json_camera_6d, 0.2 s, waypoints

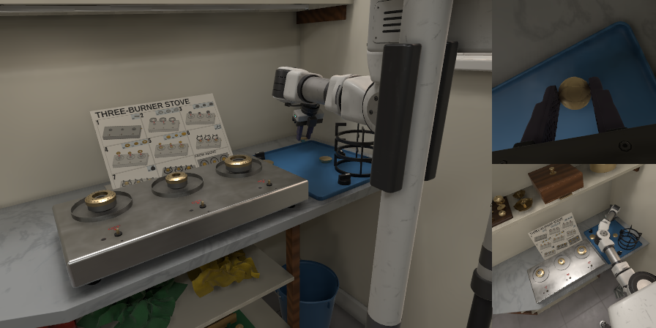R 234 -112 1377, -7 75 66, 95 -16 28, 32. Base. Camera 1269, -6 -94 -35
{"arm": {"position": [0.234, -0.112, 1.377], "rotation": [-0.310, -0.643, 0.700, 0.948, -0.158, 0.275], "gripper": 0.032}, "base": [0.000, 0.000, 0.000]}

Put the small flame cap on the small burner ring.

{"arm": {"position": [0.197, -0.107, 1.333], "rotation": [-0.326, -0.641, 0.695, 0.943, -0.164, 0.291], "gripper": 0.001}, "base": [0.000, 0.000, 0.000]}
